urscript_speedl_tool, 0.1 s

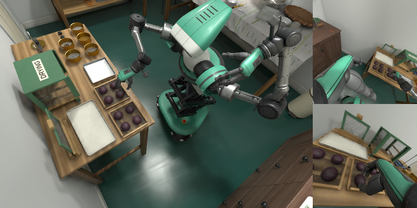R -131 809 574, -11 98 -18, -94 -17 -30, 28, tips 15 25 125, 23 67 126, 6 68 126, -10 40 66, -21 39 60. L 296 459 451, -67 63 39, 30 -24 92, 96, tips 15 12 123, 21 -106 124, 4 -106 125, -13 -107 122, -28 -104 102. Base. Camera 891, 7 86 50, 100 -8 0

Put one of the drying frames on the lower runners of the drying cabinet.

speedl(in_tool([-0.056, -0.001, 0.003, 0.05, -0.07, -0.20]), a=5) # right
rq_move(195) # right
set_thumb([0.000, -0.002, 0.010]) # right
set_index([0.000, 0.023, 0.010]) # right
set_middle([0.000, 0.025, 0.010]) # right
set_ring([0.000, -0.010, 0.020]) # right
set_little([0.010, 0.000, 0.010]) # right
speedl(in_tool([0.000, 0.000, 0.000, 0.00, 0.00, 0.00]), a=5) # left
rq_move(0) # left
set_thumb([0.000, 0.000, 0.000]) # left
set_index([0.000, 0.000, 0.000]) # left
set_middle([0.000, 0.000, 0.000]) # left
set_ring([0.000, 0.000, 0.000]) # left
set_little([0.000, 0.000, 0.000]) # left
set_base([0.000, 0.000, 0.00])
